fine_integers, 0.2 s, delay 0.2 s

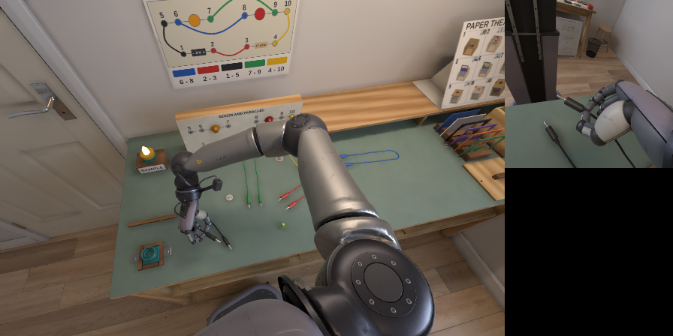R 336 -11 90, -38 -31 -87, -51 86 -8, 0, tips 15 33 90, 16 48 91, 6 38 54, -9 36 48. Base. Head -28 56. Camera 114 -35 687, 49 -26 -83, -47 -88 0
33582,-1146,9046,6787,-25704,2922,0,1488,3306,8966,1570,4758,9075,574,3760,5379,-899,3590,4802,0,0,0,-4937,9764

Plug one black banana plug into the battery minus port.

35395,-1740,14865,10613,-25205,6044,0,1497,3807,8761,1594,4292,8878,573,3759,5292,-848,3645,4747,0,0,-1,-4932,9762
